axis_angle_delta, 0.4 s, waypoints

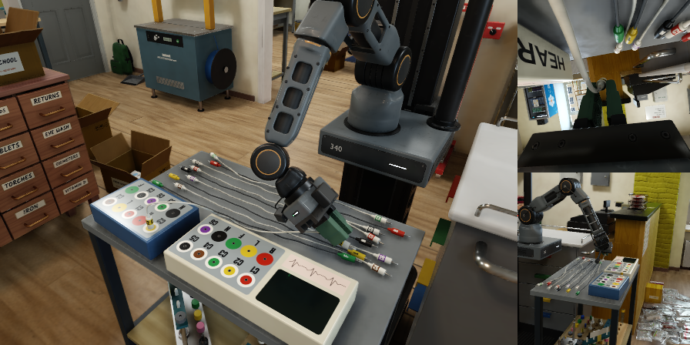R 512 115 926, -5 81 -58, -100 -6 0, 11. Base. Camera 1004 283 1372, -69 -50 -53, -59 81 1

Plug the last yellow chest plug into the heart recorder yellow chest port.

position: 2.0 -0.3 10.3; rotation: -0.87 -0.15 0.48 25.5; gripper: 0.7
